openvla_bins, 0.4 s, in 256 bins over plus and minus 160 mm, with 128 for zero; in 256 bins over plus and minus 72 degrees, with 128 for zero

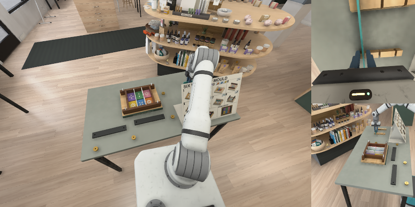R 285 -187 1016, 0 60 80, 27 77 -58, 17. Base. Camera 1563, 0 -60 -80

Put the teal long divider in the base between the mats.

128 128 128 128 128 128 0 128 128 128
